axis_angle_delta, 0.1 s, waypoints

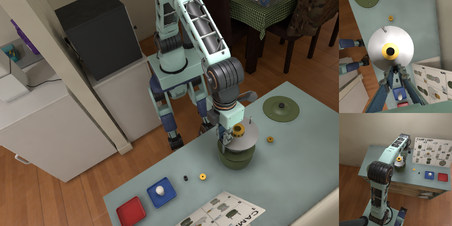R 551 -4 1074, 1 -1 -100, 98 18 1, 15. Base. Camera 878 -192 1706, -63 7 -77, 34 92 -20

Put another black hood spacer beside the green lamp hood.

position: 0.0 0.0 2.1; rotation: -0.94 0.34 0.00 0.5; gripper: 1.2
base: 0.0 0.0 0.0
